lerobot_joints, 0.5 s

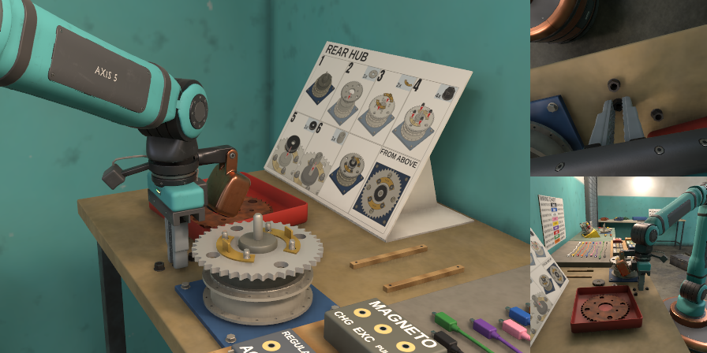R joints -38 -4 117 0 66 39, 478 327 14, 0 0 -100, 0 100 0, 12. Base. Camera 180 -513 438, 44 84 -32, 89 -46 0
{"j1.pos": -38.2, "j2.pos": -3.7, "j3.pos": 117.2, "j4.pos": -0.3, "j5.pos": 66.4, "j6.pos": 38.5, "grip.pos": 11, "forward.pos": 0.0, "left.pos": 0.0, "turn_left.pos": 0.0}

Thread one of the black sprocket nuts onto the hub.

{"j1.pos": -38.3, "j2.pos": -4.8, "j3.pos": 114.2, "j4.pos": -0.3, "j5.pos": 70.6, "j6.pos": 34.0, "grip.pos": 0, "forward.pos": -0.1, "left.pos": -0.1, "turn_left.pos": 0.0}
